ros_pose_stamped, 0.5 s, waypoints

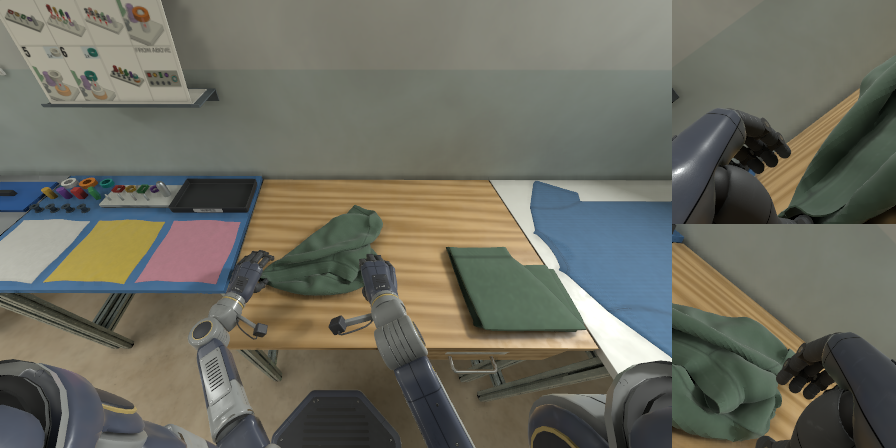R 412 -77 239, 42 3 -91, 90 7 42, 50, tips 15 14 124, 21 79 125, 4 80 125, -12 80 121, -28 82 110. L 485 210 164, 68 -19 -71, -68 19 -71, 55, tips 15 -12 124, 21 -82 125, 4 -82 125, -13 -82 122, -28 -84 109. Base. Head 0 49. Camera 110 0 806, 66 0 -75, 0 -100 0
right_pose: {position: {x: 0.4121, y: -0.0770, z: 0.2395}, orientation: {x: 0.665, y: 0.715, z: 0.158, w: 0.148}}
right_gripper: {position: 0.0499}
right_thumb: {thumb_x: 0.0153, thumb_y: 0.0145, thumb_z: 0.1239}
right_index: {index_x: 0.0211, index_y: 0.0791, index_z: 0.1251}
right_middle: {middle_x: 0.0038, middle_y: 0.0796, middle_z: 0.1254}
right_ring: {ring_x: -0.0123, ring_y: 0.0799, ring_z: 0.1214}
right_little: {little_x: -0.0279, little_y: 0.0820, little_z: 0.1096}
left_pose: {position: {x: 0.4853, y: 0.2101, z: 0.1639}, orientation: {x: -0.559, y: 0.736, z: -0.304, w: 0.230}}
left_gripper: {position: 0.0552}
left_thumb: {thumb_x: 0.0153, thumb_y: -0.0118, thumb_z: 0.1239}
left_index: {index_x: 0.0211, index_y: -0.0822, index_z: 0.1253}
left_middle: {middle_x: 0.0036, middle_y: -0.0818, middle_z: 0.1250}
left_ring: {ring_x: -0.0127, ring_y: -0.0825, ring_z: 0.1219}
left_little: {little_x: -0.0279, little_y: -0.0840, little_z: 0.1094}
base: {forward: 0.0000, left: 0.0000, turn_left: 0.000}
head: {pan: 0.002, tilt: 0.852}

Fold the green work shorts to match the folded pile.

right_pose: {position: {x: 0.4119, y: -0.0772, z: 0.2395}, orientation: {x: 0.665, y: 0.715, z: 0.158, w: 0.148}}
right_gripper: {position: 0.0500}
right_thumb: {thumb_x: 0.0154, thumb_y: 0.0142, thumb_z: 0.1240}
right_index: {index_x: 0.0210, index_y: 0.0793, index_z: 0.1251}
right_middle: {middle_x: 0.0038, middle_y: 0.0798, middle_z: 0.1254}
right_ring: {ring_x: -0.0123, ring_y: 0.0797, ring_z: 0.1214}
left_pose: {position: {x: 0.4830, y: 0.1851, z: 0.1681}, orientation: {x: -0.589, y: 0.711, z: -0.297, w: 0.244}}
left_gripper: {position: 0.0550}
left_thumb: {thumb_x: 0.0154, thumb_y: -0.0117, thumb_z: 0.1239}
left_index: {index_x: 0.0211, index_y: -0.0821, index_z: 0.1253}
left_middle: {middle_x: 0.0036, middle_y: -0.0816, middle_z: 0.1249}
left_ring: {ring_x: -0.0127, ring_y: -0.0823, ring_z: 0.1219}
head: {pan: 0.001, tilt: 0.852}
